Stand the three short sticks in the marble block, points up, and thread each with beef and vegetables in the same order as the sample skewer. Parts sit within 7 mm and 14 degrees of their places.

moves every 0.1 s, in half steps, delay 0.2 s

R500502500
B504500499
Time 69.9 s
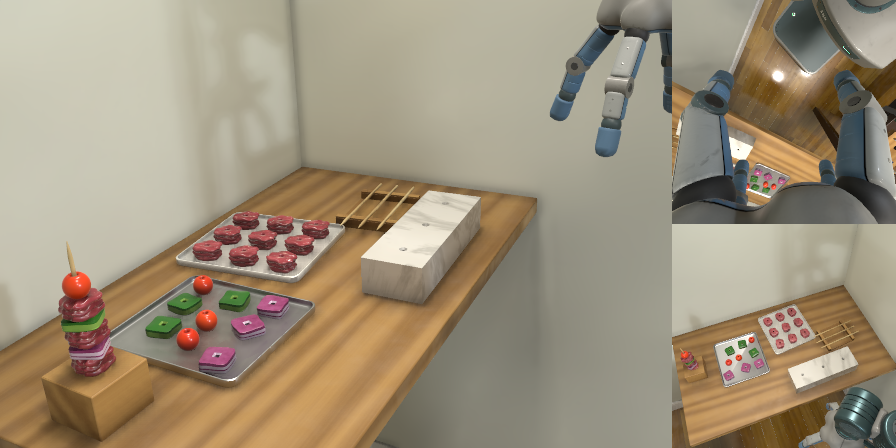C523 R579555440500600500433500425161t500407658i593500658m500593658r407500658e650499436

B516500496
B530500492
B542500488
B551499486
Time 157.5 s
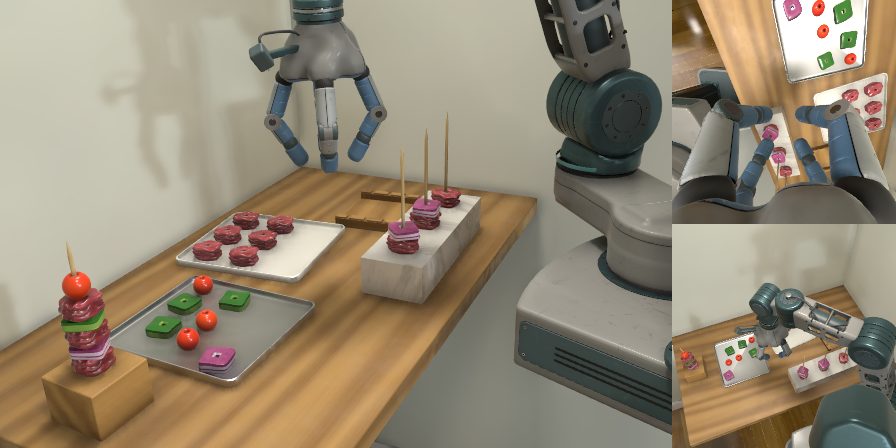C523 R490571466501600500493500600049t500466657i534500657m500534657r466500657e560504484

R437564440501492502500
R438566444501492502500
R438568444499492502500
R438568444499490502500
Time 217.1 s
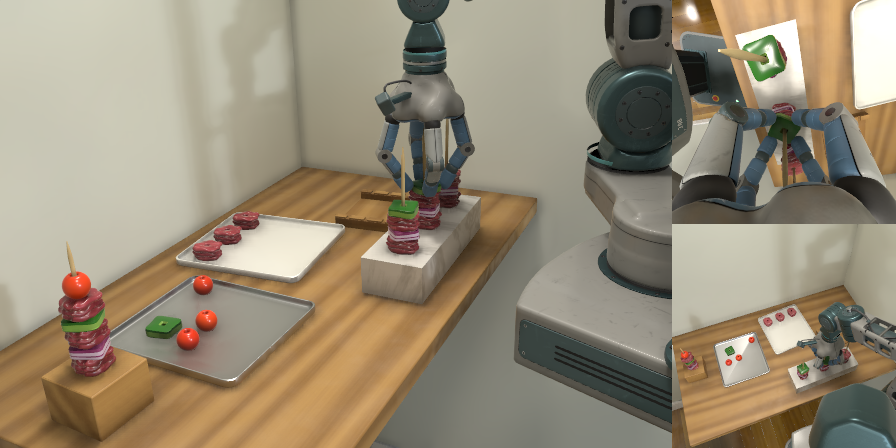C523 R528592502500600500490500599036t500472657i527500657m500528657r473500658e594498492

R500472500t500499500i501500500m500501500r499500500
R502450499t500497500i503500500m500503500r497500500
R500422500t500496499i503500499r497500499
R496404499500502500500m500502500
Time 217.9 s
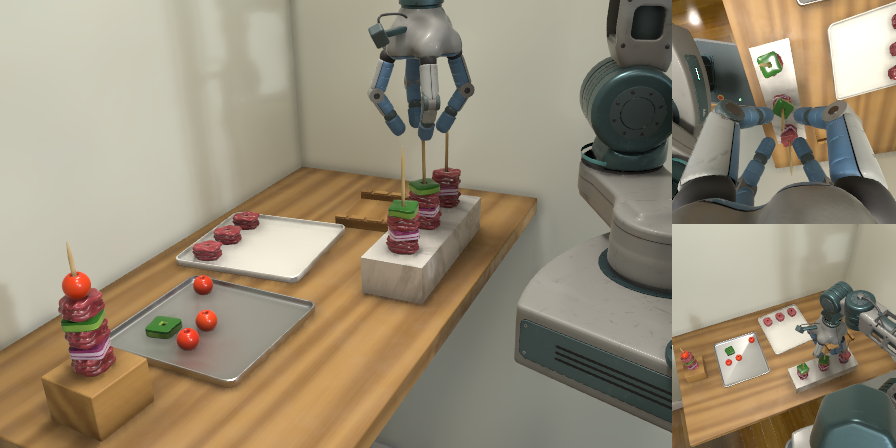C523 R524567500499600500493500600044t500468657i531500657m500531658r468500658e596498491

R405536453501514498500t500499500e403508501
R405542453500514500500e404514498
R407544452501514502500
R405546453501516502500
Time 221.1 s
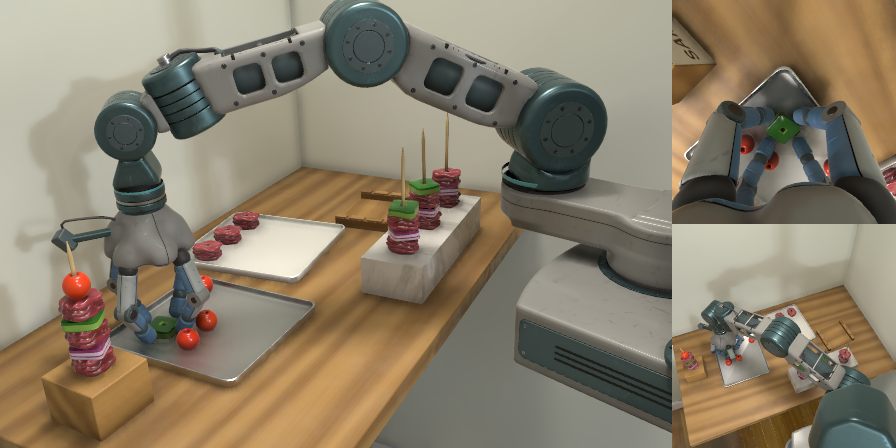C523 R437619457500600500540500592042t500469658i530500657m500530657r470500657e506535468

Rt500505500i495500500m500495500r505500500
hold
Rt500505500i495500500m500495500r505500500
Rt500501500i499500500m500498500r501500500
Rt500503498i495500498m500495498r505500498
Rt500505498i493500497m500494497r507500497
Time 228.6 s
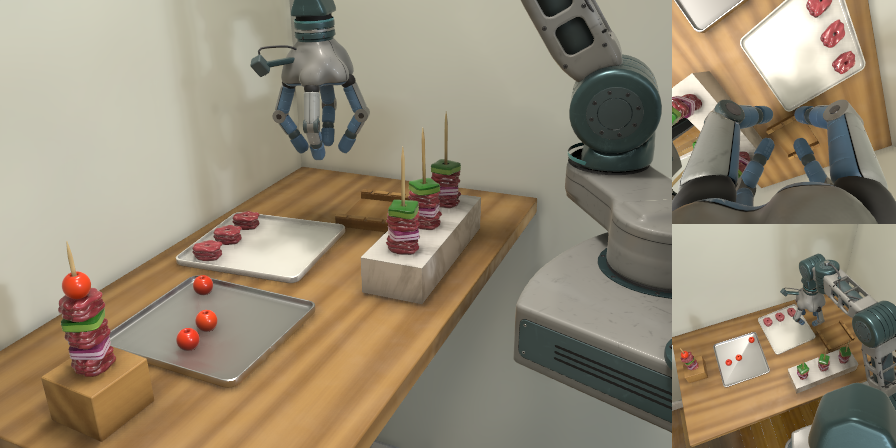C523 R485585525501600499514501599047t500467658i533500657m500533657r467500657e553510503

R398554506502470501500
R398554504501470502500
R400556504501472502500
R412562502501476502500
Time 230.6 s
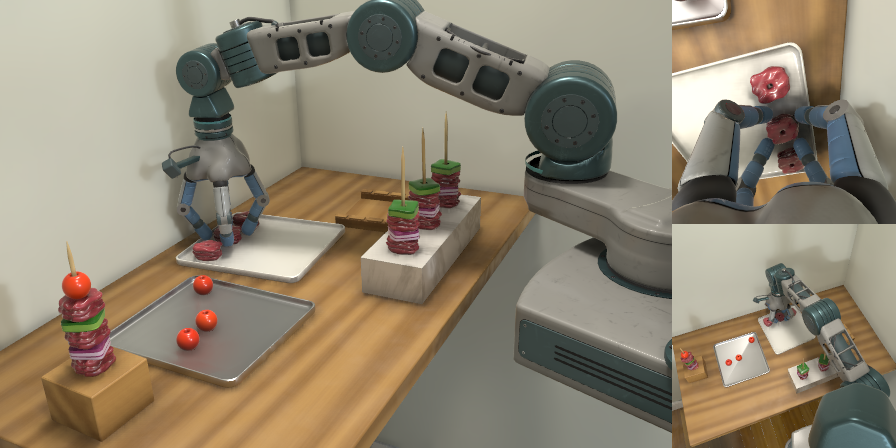C523 R449618526500600500485500599047t500467658i533500657m500533657r467500657e516539504

hold
Rt500505500i495500500m500496500r505500500
hold
Rt500505500i495500500m500496500r505500500
Rt500505500i500500499m500496500r500500499
Rt500501499i500500499m500496500r500500499
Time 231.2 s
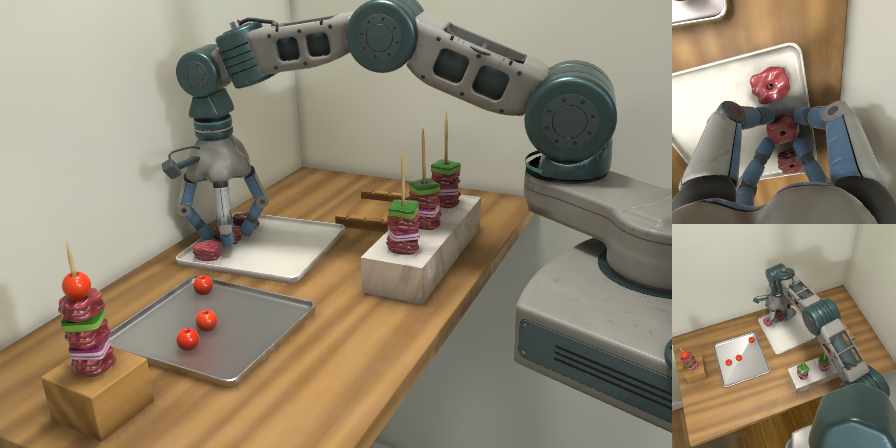C523 R449618526500600500485500599041t500470658i530500658m500530657r469500658e516539504

Rt500500499m500496500
Rt500504499i495500499m500497499r506500499
Rt500506499i492500498m500495498r508500498
R502498499
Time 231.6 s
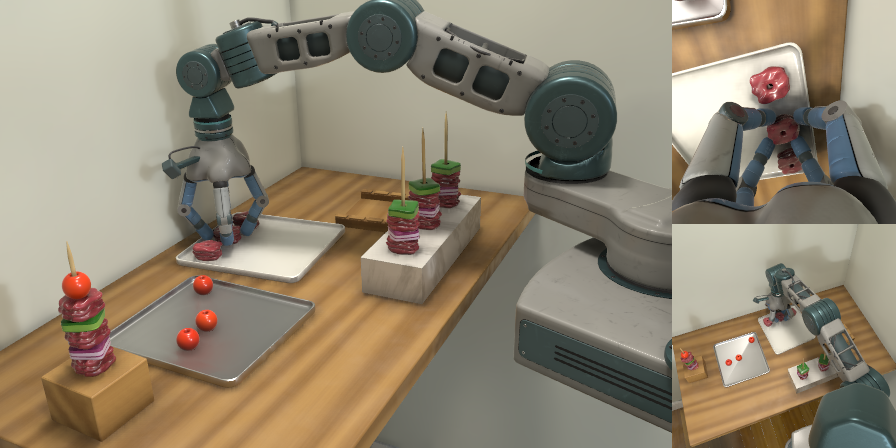C523 R449618526500600500485500599036t500472657i530500657m500527658r469500657e516539504

R513466493t500505498
R527434487m500495498
R547420475
R564428467
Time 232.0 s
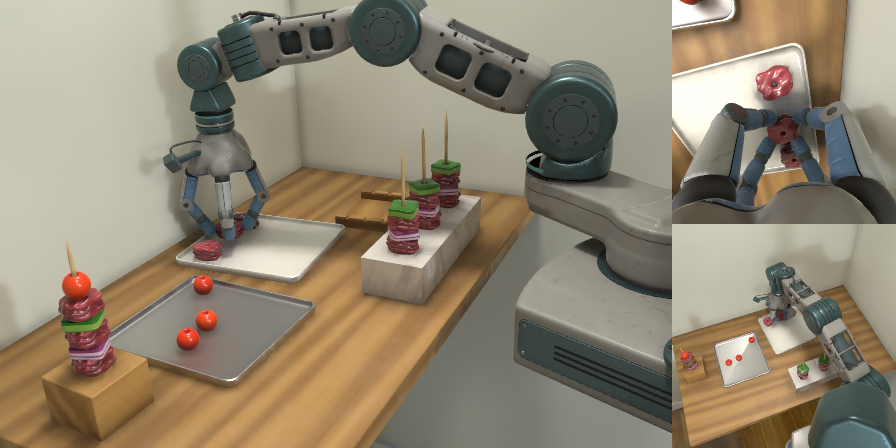C523 R451613525500600500485500599035t500474658i529500657m500527657r470500657e517537504

R571432463
R573432462
R573434462
R572436460
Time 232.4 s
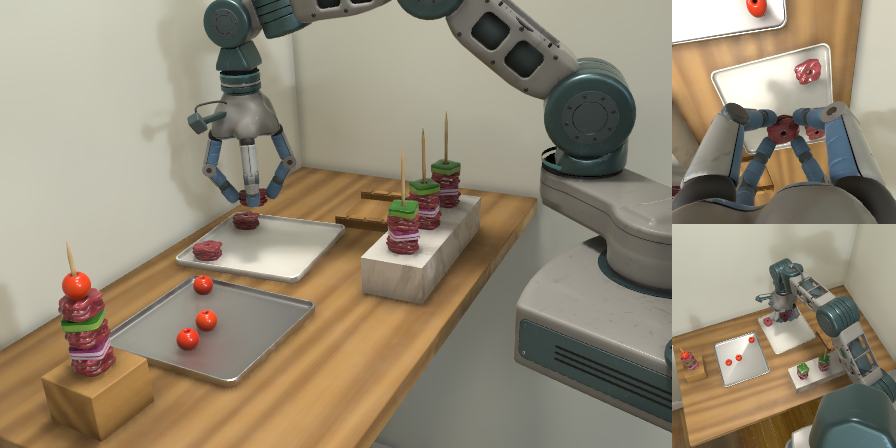C523 R466596517499600501485499599035t500474657i529500657m500527657r470500657e535519500

R572440460
R572442460
R575444462
R575444462
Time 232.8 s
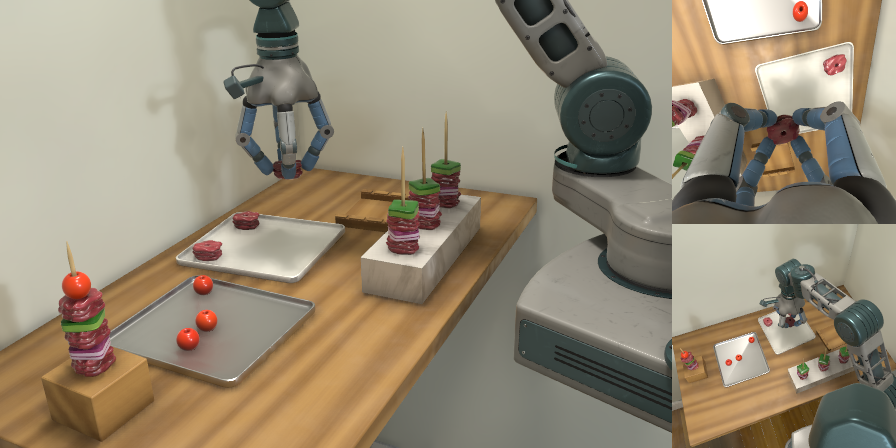C523 R481582509499600501485499599034t500474657i529500657m500527657r470500657e552508496

R574448460
R572452460
R572454460
R575456462
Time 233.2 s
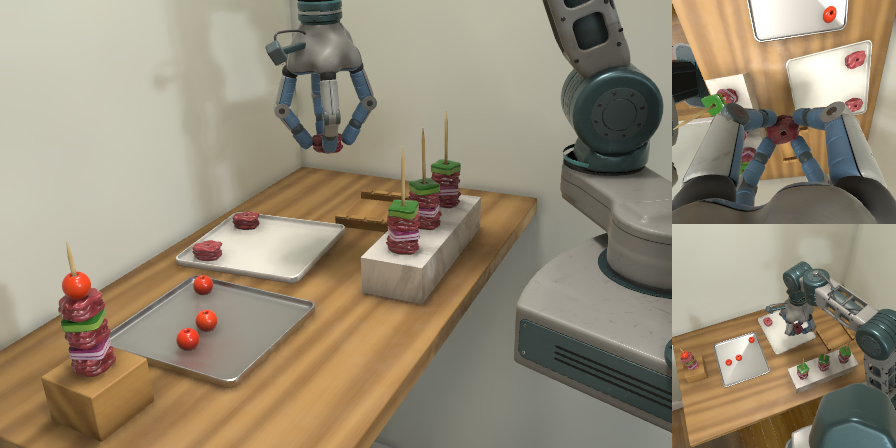C523 R495572502499600501485499599034t500474657i529500657m500527657r470500657e565503494

R575458462
R575462462
R572464460
R567468464
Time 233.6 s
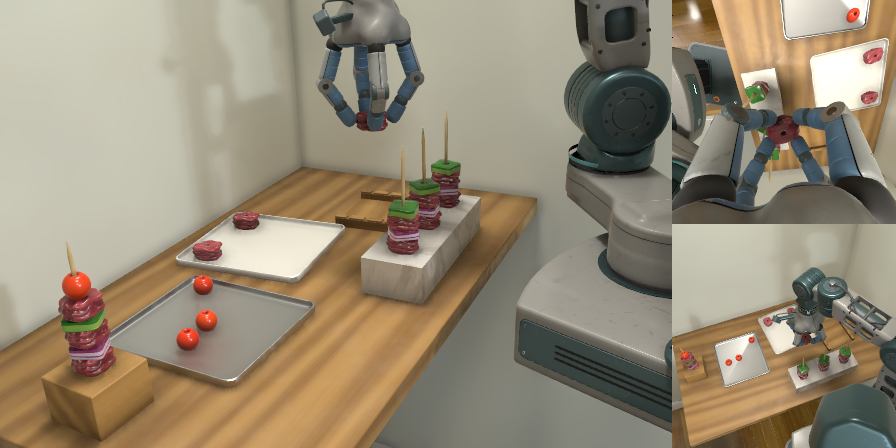C523 R513562493499600501485499599034t500474657i529500657m500527657r470500657e585498491

R543482476
hold
R500502500
Rt500504499i494500498m500494497
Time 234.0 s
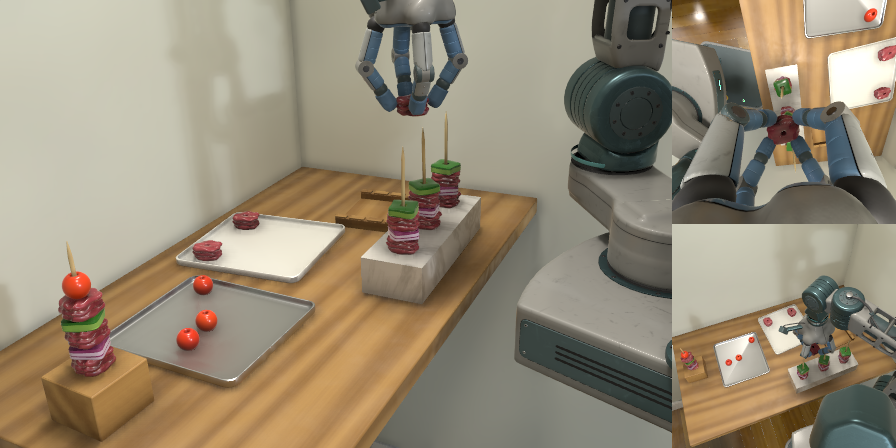C523 R522557488499600500485500599034t500474657i529500657m500527657r470500657e594498491

hold
hold
R492516486
R484528471
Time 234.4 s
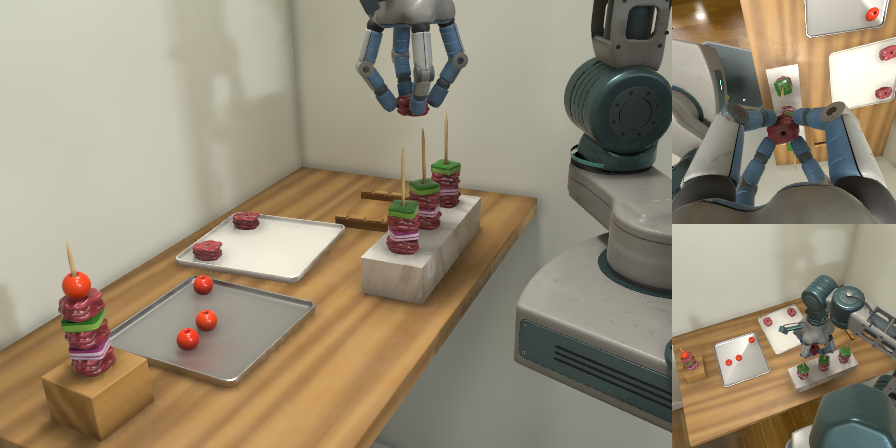C523 R522557488500600500485500599034t500473658i529500657m500527657r470500657e594498491

R479536468
R483536474
R492536484
R497534495
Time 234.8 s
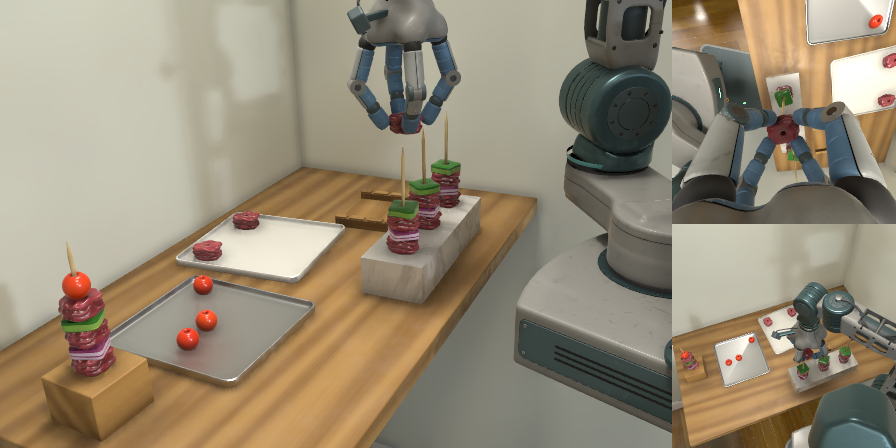C523 R519563483501600500485500599034t500473658i529500657m500527657r470500657e591498491

R500540500
R501550502
R499568502
R497580503
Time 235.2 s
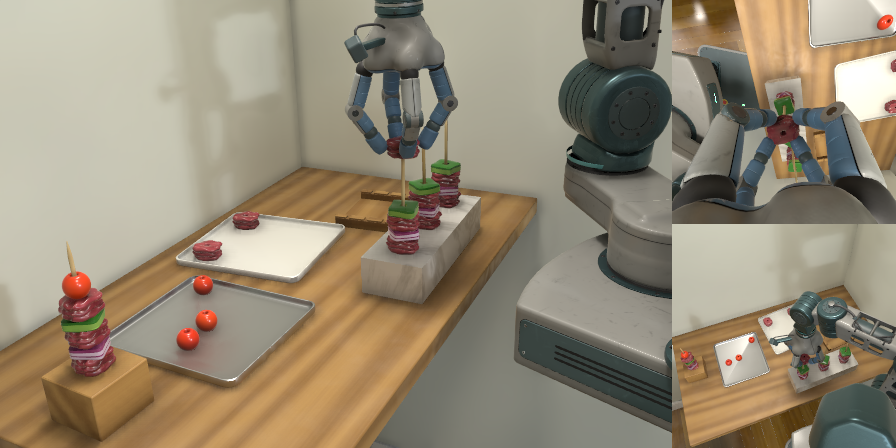C523 R518571481500600500485500599034t500473658i529500657m500527657r470500657e589498491

R499570502
R501552502
R500528500
R500510500
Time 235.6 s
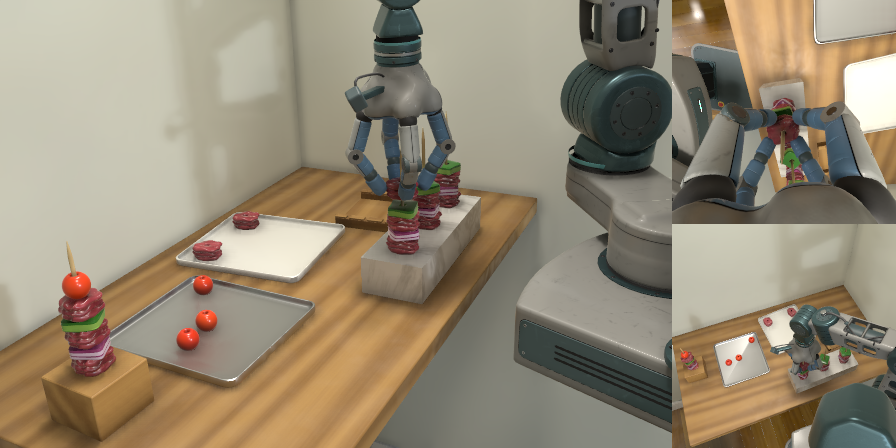C523 R518587482501600500485500599034t500473658i529500657m500527657r470500657e585498490

hold
hold
hold
R500500500t500502499i497500499m500497499r503500499
R500492500t500501500i499500500m500500501r499500500
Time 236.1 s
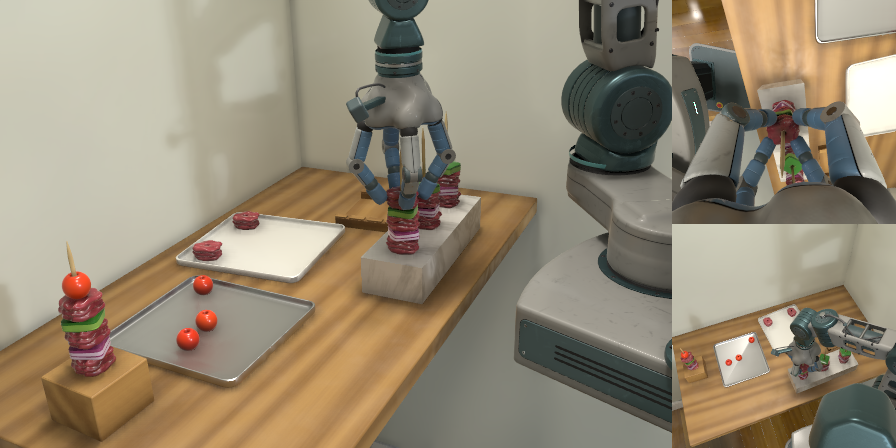C523 R518588482500600500485500599034t500473658i529500657m500527657r470500657e585499490

R500472500t500498500i502500500m500502500r498500500
R501450502t500496500i504500500m500504500r496500500
R495424505t500495500i505500500m500504500r496500500
R485414514t500495500i503500500m500503500r497500500
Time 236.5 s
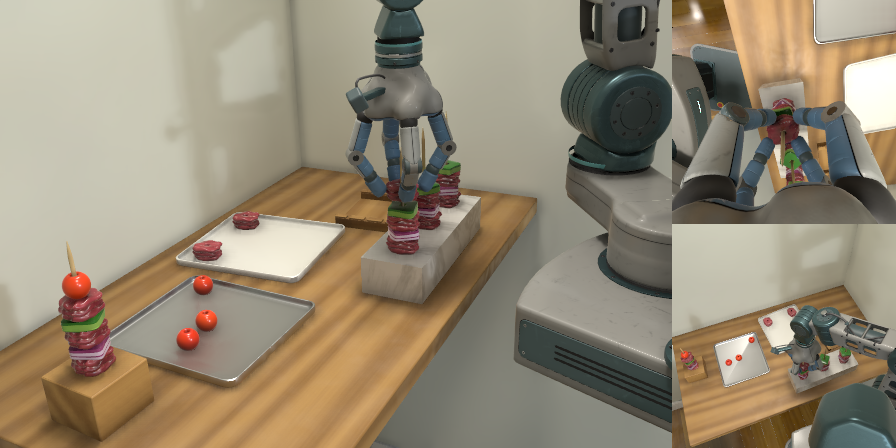C523 R518583482500600500485500599038t500472658i530500658m500528657r468500658e586498491

R460446537500498500500i501500500m500502500r501500500
R435494560500496500500i499500500
R423530570499494498500m500501500e424516510
R423544570500494500500m500501500e420524517
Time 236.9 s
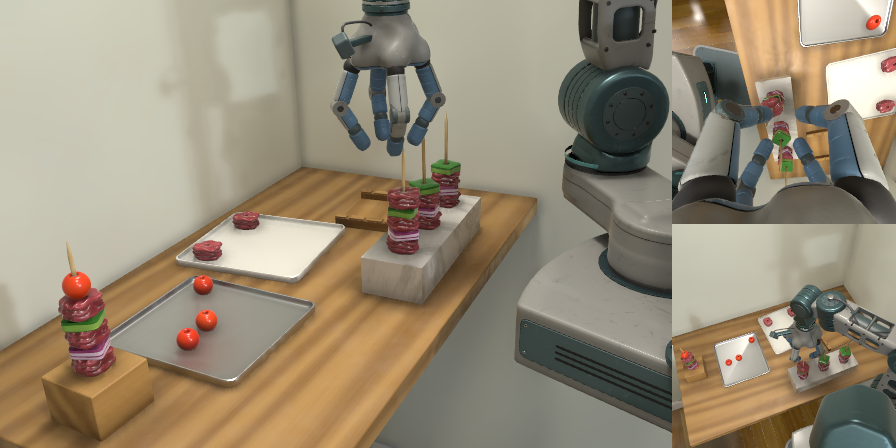C523 R510570489500600500483500599047t500466658i534500658m500532657r466500658e582499491

R428550571502494501500t500501499
R426552571502494501500
R423552570501494502500
R426550571501494502500
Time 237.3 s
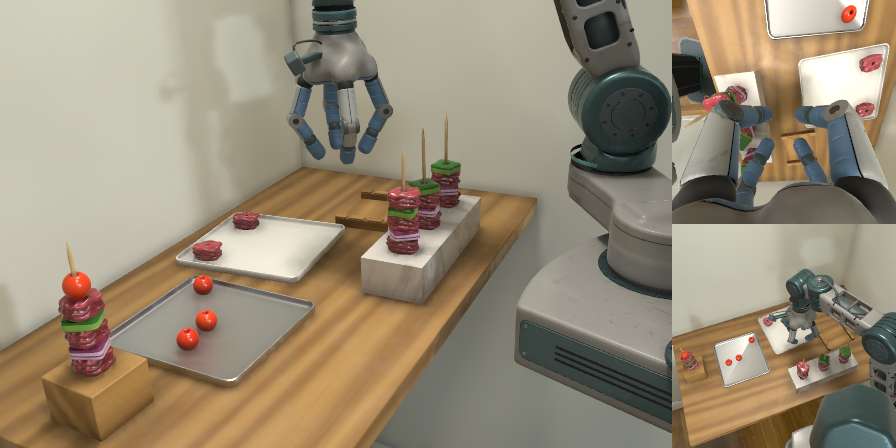C523 R494579504501600500479501598047t500467657i533500658m500533657r467500658e565504495

R426550571501494502500
R425552569502494501500
R425552569502494501500
R425550569502494501500
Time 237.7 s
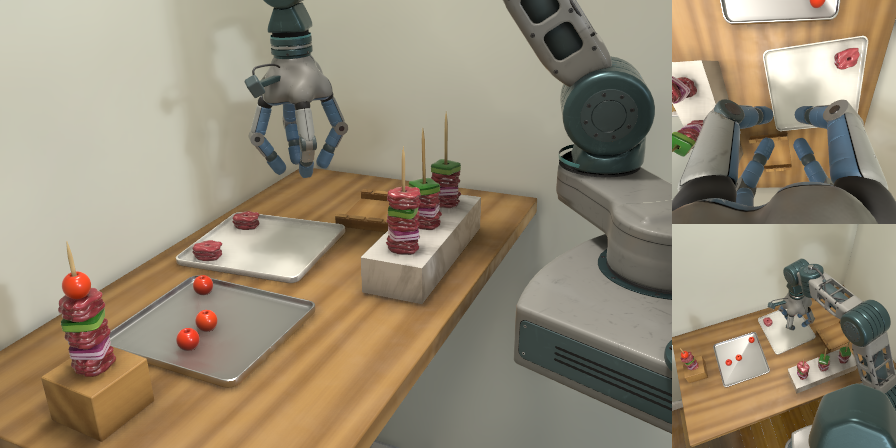C523 R478589519501600499474501597047t500467657i533500658m500533657r467500658e547512501

R424550572501494502500e422568535
R425554569501494504500e422574535
R434562563503494503500e430576527
R447564549502496501500
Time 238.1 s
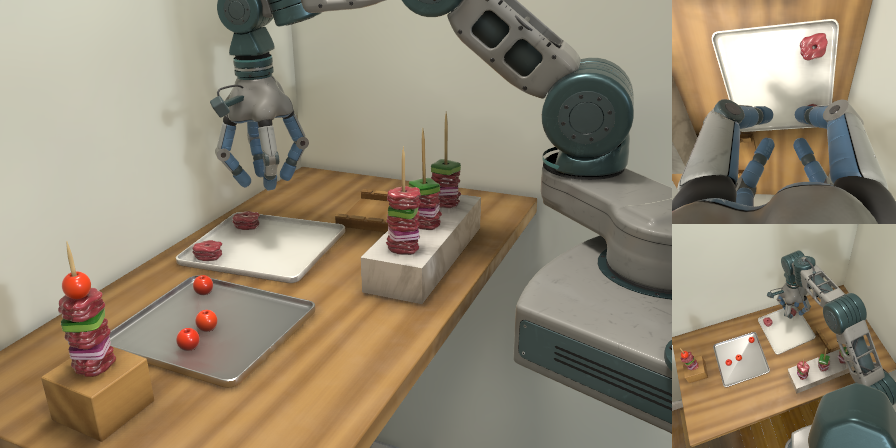C523 R463599534501600499470501595047t500467657i533500658m500533657r467500658e529526508

R468544529
hold
hold
hold
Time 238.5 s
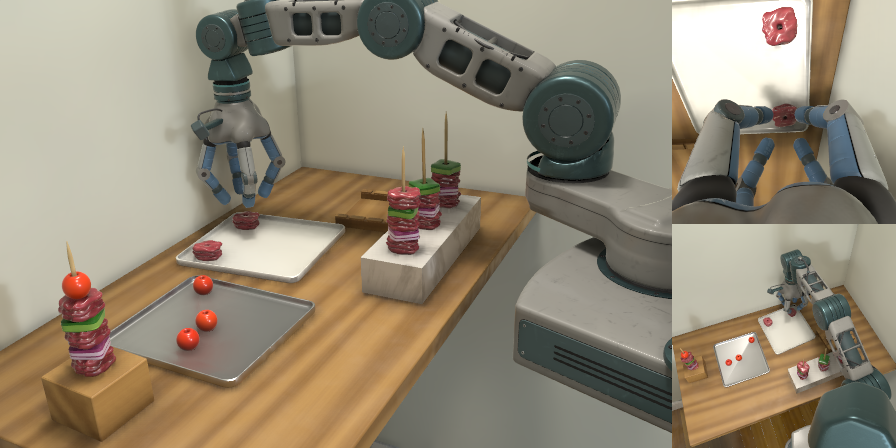C523 R455608540501600499468501595047t500467657i533500658m500533657r467500658e521536511

hold
R498518501
R498532501
R498542501
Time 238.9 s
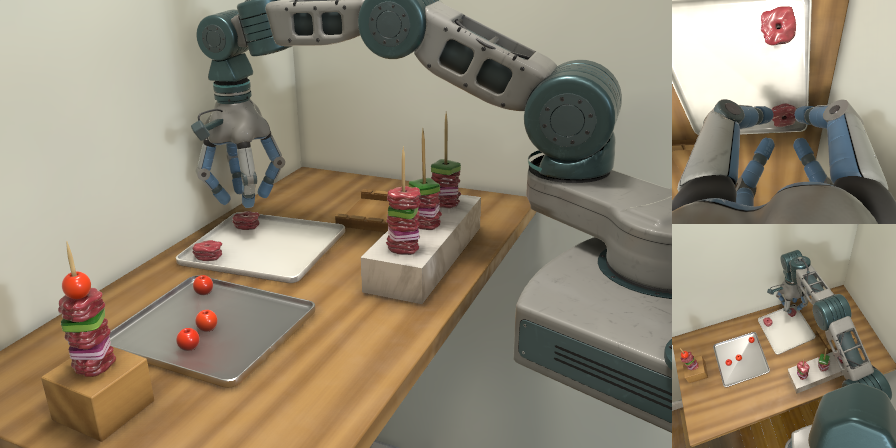C523 R455609540500600500468500595047t500467657i533500658m500533657r467500658e521537511

R498540501
R500534500
R500526500
R502516499
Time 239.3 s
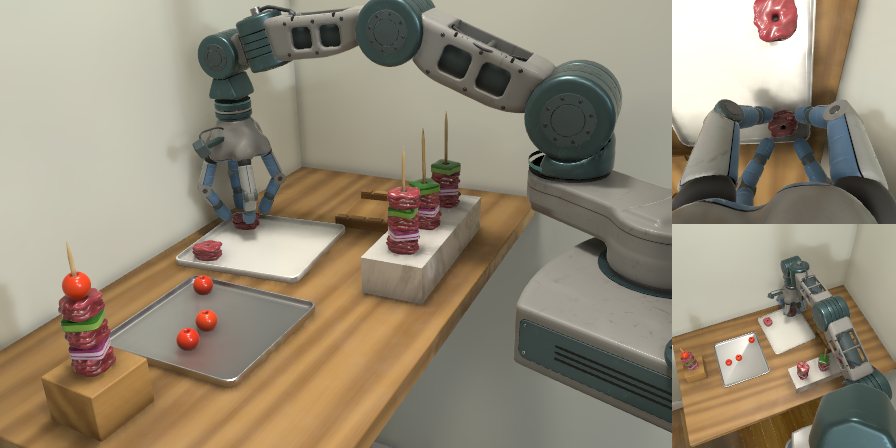C523 R455616541500600500468500595047t500467657i533500658m500533657r467500658e520539511

hold
hold
hold
Rt500504500i495500500m500495500r505500500
hold
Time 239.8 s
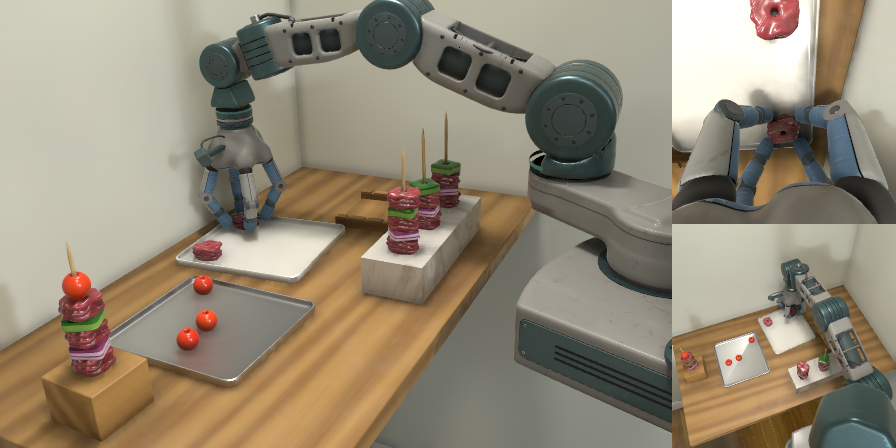C523 R455618541500600500468500595047t500467657i533500658m500533657r467500658e520540512

Rt500504500i495500500r505500500
Rt500499500i500500499m500495500r500500499
Ri500500499m500495500r500500499
Rt500500501i498500499m500500499r502500499
Rt500504499i493500498m500496498r507500498
Rt500505499i491500498m500495498r509500498
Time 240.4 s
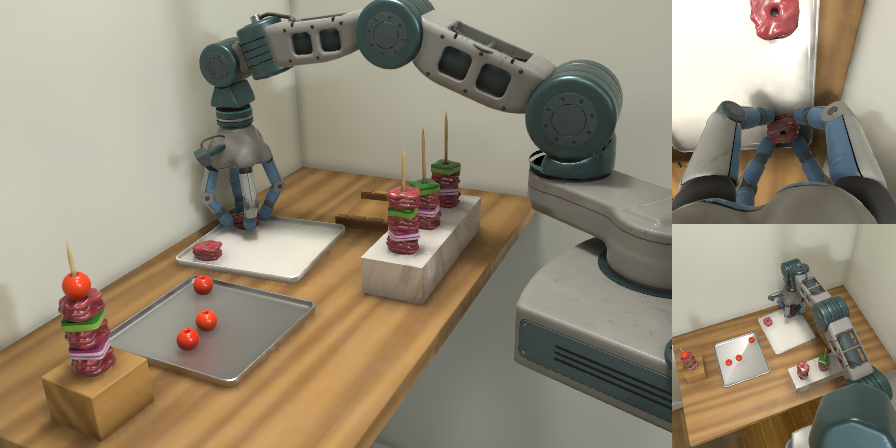C523 R455618541500600500468500595039t500469657i531500657m500527658r469500658e520540512

R506482498t500504498
R519448493
R539426484m500495498
R560426476
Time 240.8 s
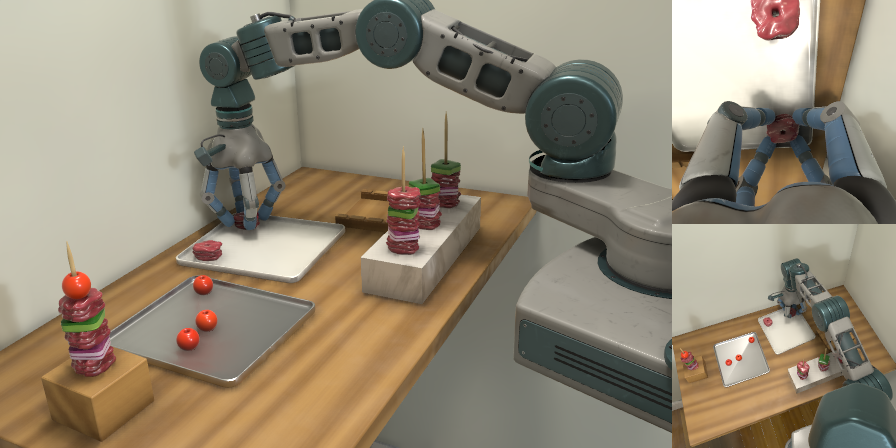C523 R456615540500600500468500595037t500471657i529500658m500526657r471500658e522536511

R573430471
R576432468
R576434468e581444485
R574436468
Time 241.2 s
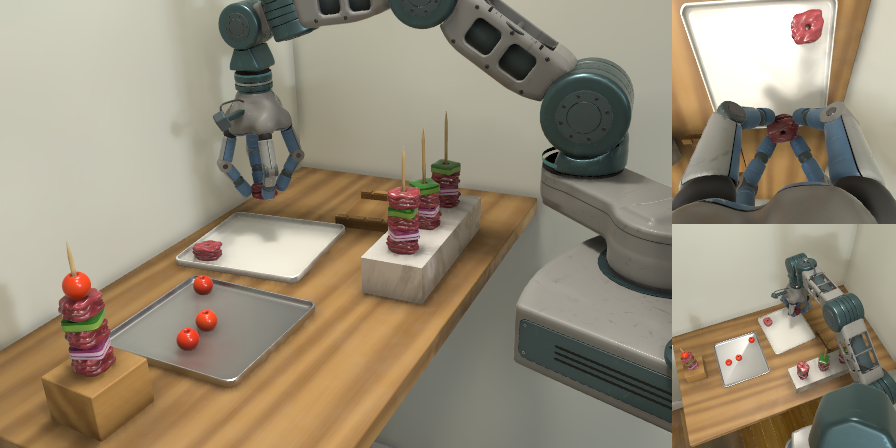C523 R467601536499600501468499595037t500470657i529500658m500526657r471500658e533524509

R576438468
R576440466
R576442468
R579446469
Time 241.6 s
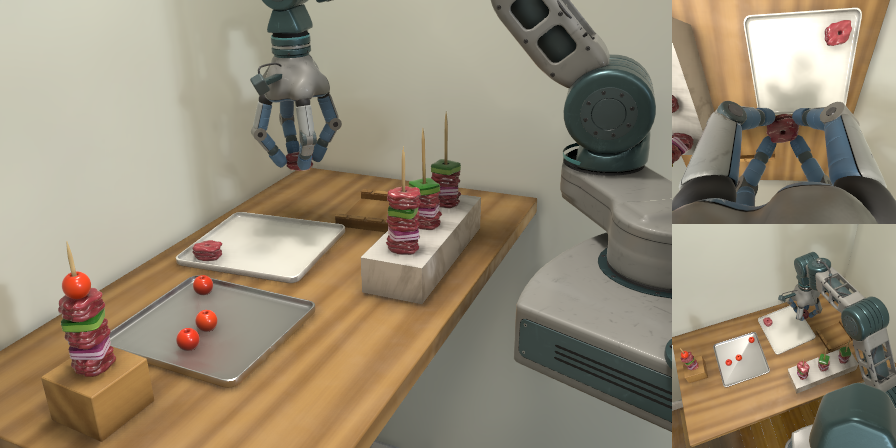C523 R483587529499600501468499595037t500470657i529500658m500526657r471500658e550512505

R578448467
R576450466
R576452468
R576456468
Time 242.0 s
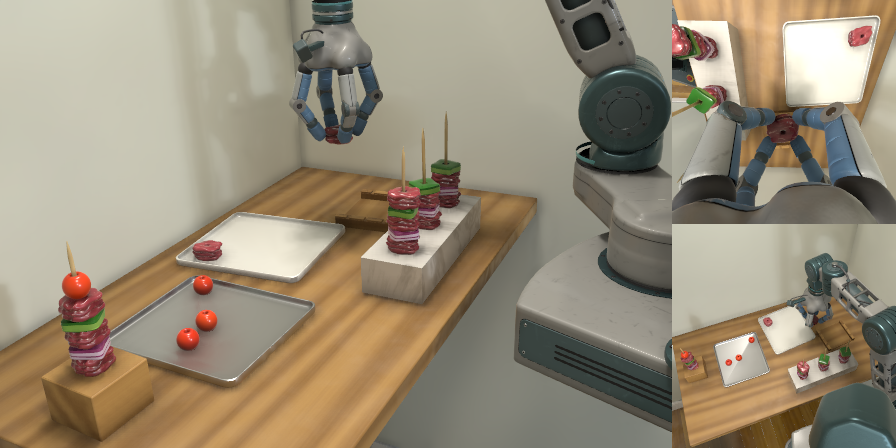C523 R501574521499600501468499595037t500470657i529500658m500526657r471500658e572502499

R578458467
R578460467
R576464468
R576466468
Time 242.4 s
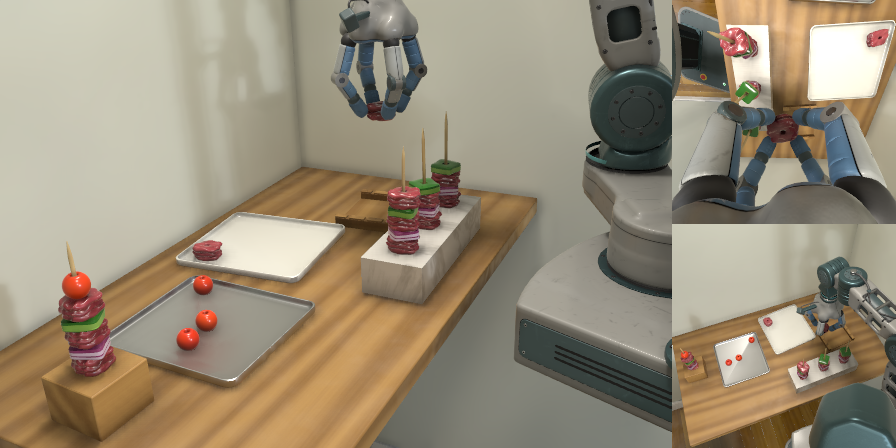C523 R515565515499600501468499595037t500470657i529500658m500526657r471500658e585499495

R559474474
R530488488
hold
R498504501t500503499i493501497r508501497
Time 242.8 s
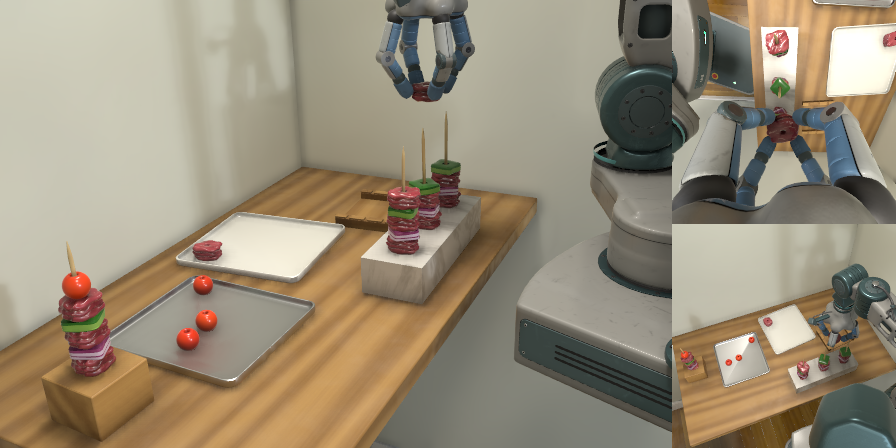C523 R531557509499600500468499595037t500470657i529500658m500526657r471500658e602498491

hold
hold
hold
R490514486
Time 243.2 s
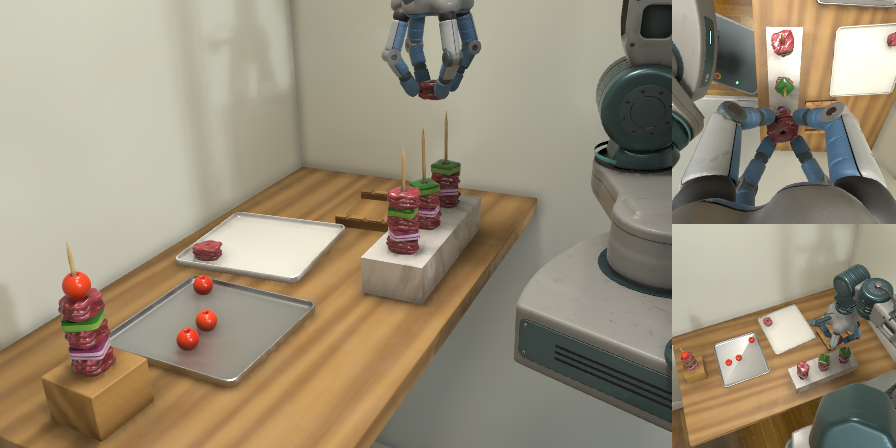C523 R531558509500600500468500595037t500470657i529500657m500526657r471500658e601498491

R483528474
R480538470
R483538475
R492536484
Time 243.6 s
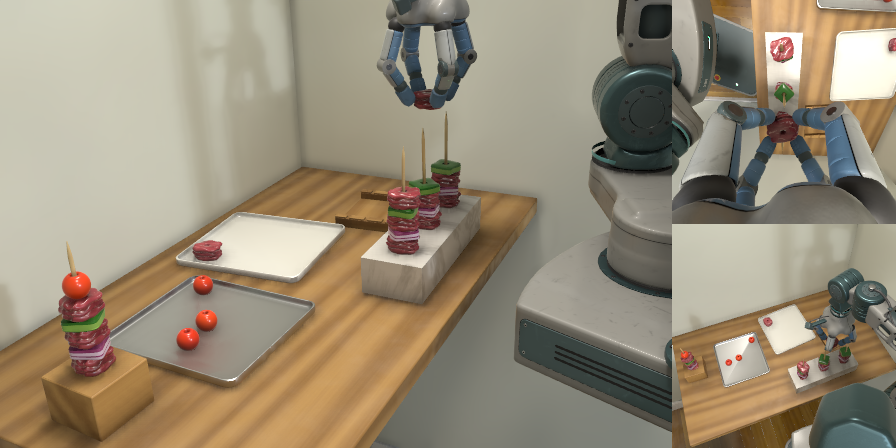C523 R528562504500600500468500595037t500470657i529500657m500526657r471500658e599498491

R498534494
R502540499
R502552501
R502568501
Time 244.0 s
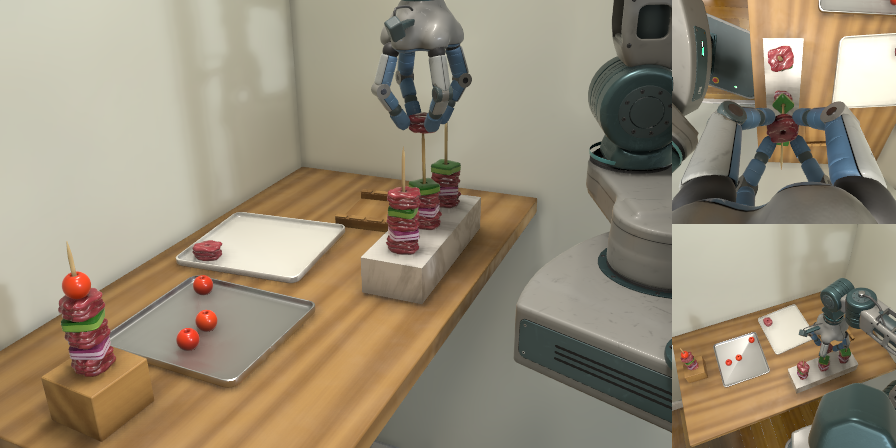C523 R527569502500600500468500595037t500470657i529500657m500526657r471500658e598498491

R504578501
R504570501i492501498r508501497
R502550499i492501498r508501497
R502528499i492501498r508501497
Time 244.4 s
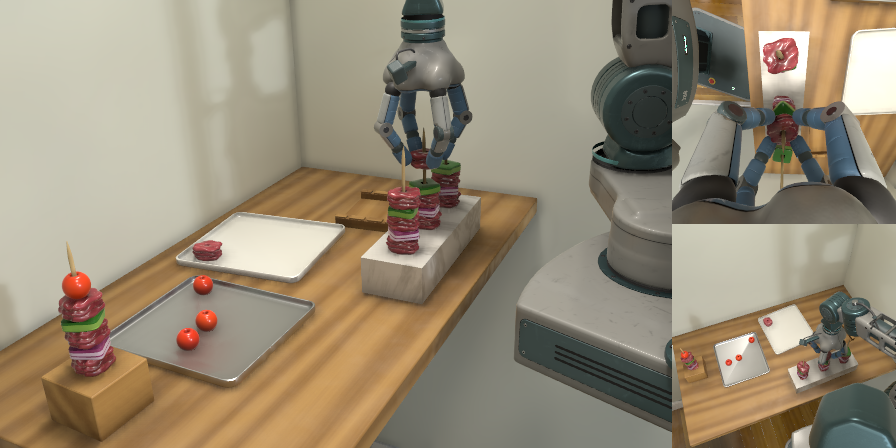C523 R528585503500600500468500595037t500470657i529500657m500526657r471500658e596498492

Ri492501497r508501497
Ri492501497r508501497
Ri492501497r508501497
Ri492501497r508501497
